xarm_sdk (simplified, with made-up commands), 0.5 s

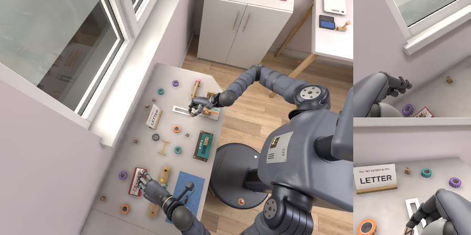R 507 -71 880, 16 50 -85, 92 -39 -5, 3, tips 15 33 124, 16 58 125, 6 45 63, -10 43 56, -22 42 51. L 519 321 933, 36 -22 -91, -93 1 -37, 96, tips 15 12 123, 21 -106 124, 4 -106 125, -13 -107 122, -28 -104 102. Base. Camera 407 282 1720, 18 -32 -93, -90 -44 -2
right.set_servo_cartesian([507.2, -71.1, 880.1, -176.9, -31.3, 65.6])
right.set_gripper_position(29)
right.move_thumb(15.2, 33.3, 124.4)
right.move_index(16.1, 58.3, 125.3)
right.move_middle(6.5, 44.8, 63.1)
right.move_ring(-10.4, 42.9, 55.6)
right.move_little(-22.0, 41.6, 51.1)
left.set_servo_cartesian([519.4, 321.2, 933.2, -157.9, -11.9, -95.1])
left.set_gripper_position(850)
left.move_thumb(15.0, 12.0, 123.1)
left.move_index(21.1, -105.6, 124.2)
left.move_middle(4.0, -106.2, 125.3)
left.move_ring(-12.6, -106.9, 121.5)
left.move_little(-28.1, -104.4, 102.2)
base.move(0.0, 0.0, 0.0)

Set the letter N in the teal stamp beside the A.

right.set_servo_cartesian([414.5, 13.1, 872.8, -175.3, -30.6, 84.6])
right.set_gripper_position(0)
right.move_thumb(16.8, 44.8, 121.2)
right.move_index(17.7, 47.5, 121.6)
right.move_ring(-10.6, 43.3, 55.4)
right.move_little(-21.4, 40.9, 51.2)
left.set_servo_cartesian([519.5, 321.2, 933.5, -157.9, -11.9, -95.1])
